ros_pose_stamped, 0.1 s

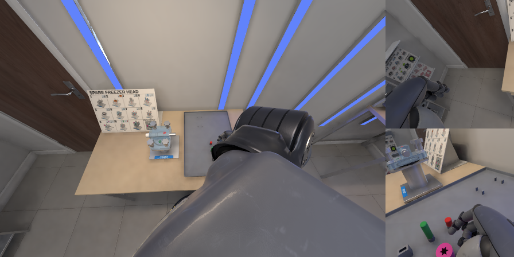R 202 -457 50, 2 76 -65, 100 -2 0, 31, tips 15 15 124, 15 78 125, 7 43 74, -10 40 66, -21 39 60. L 413 449 536, 0 0 -100, -100 0 0, 96, tips 15 12 123, 21 -106 124, 4 -106 125, -13 -107 122, -28 -104 102. Base. Head -48 56. Camera 96 -52 800, 37 -41 -83, -74 -67 0
right_pose: {position: {x: 0.2018, y: -0.4575, z: 0.0503}, orientation: {x: -0.648, y: -0.635, z: -0.302, w: 0.293}}
right_gripper: {position: 0.0309}
right_thumb: {thumb_x: 0.0149, thumb_y: 0.0150, thumb_z: 0.1243}
right_index: {index_x: 0.0150, index_y: 0.0784, index_z: 0.1249}
right_middle: {middle_x: 0.0065, middle_y: 0.0434, middle_z: 0.0740}
right_ring: {ring_x: -0.0101, ring_y: 0.0403, ring_z: 0.0663}
right_little: {little_x: -0.0212, little_y: 0.0386, little_z: 0.0597}
left_pose: {position: {x: 0.4134, y: 0.4491, z: 0.5361}, orientation: {x: 0.707, y: -0.707, z: 0.000, w: 0.000}}
left_gripper: {position: 0.0960}
left_thumb: {thumb_x: 0.0150, thumb_y: 0.0120, thumb_z: 0.1231}
left_index: {index_x: 0.0211, index_y: -0.1057, index_z: 0.1242}
left_middle: {middle_x: 0.0040, middle_y: -0.1062, middle_z: 0.1253}
left_ring: {ring_x: -0.0126, ring_y: -0.1069, ring_z: 0.1215}
left_little: {little_x: -0.0282, little_y: -0.1044, little_z: 0.1022}
base: {forward: 0.0000, left: 0.0000, turn_left: 0.000}
head: {pan: -0.839, tilt: 0.985}

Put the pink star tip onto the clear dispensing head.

right_pose: {position: {x: 0.2017, y: -0.4595, z: 0.0463}, orientation: {x: -0.667, y: -0.613, z: -0.311, w: 0.288}}
right_gripper: {position: 0.0305}
right_thumb: {thumb_x: 0.0150, thumb_y: 0.0150, thumb_z: 0.1243}
right_index: {index_x: 0.0150, index_y: 0.0786, index_z: 0.1249}
right_middle: {middle_x: 0.0065, middle_y: 0.0434, middle_z: 0.0741}
right_ring: {ring_x: -0.0103, ring_y: 0.0403, ring_z: 0.0655}
right_little: {little_x: -0.0210, little_y: 0.0386, little_z: 0.0595}
left_pose: {position: {x: 0.4147, y: 0.4489, z: 0.5358}, orientation: {x: 0.707, y: -0.707, z: 0.000, w: 0.000}}
